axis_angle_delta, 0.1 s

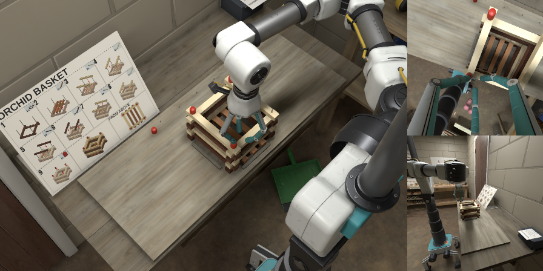R 335 -97 179, 0 1 -100, -17 -98 -1, 28, tips 0 -20 200, 18 10 200, -18 11 200. Base. Camera -75 430 1264, 38 -36 -85, -70 -71 -1

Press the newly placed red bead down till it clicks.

position: 2.7 0.9 1.9; rotation: -0.94 0.30 -0.18 0.9; gripper: 3.2; thumb: 0.0 -0.7 0.2; index: 0.1 0.0 0.1; middle: -0.1 0.0 0.1
base: 0.0 0.0 0.0
